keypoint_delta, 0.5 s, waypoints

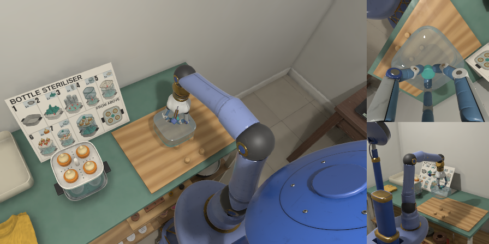R 96 885 609, 0 100 1, -75 -1 66, 21, tips 0 -18 145, 16 9 145, -17 10 145. Base. Camera 1111, 12 82 55, 99 -14 0

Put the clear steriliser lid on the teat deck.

R326428431488499507511500489t500524485i469483476m531481476 B500500500
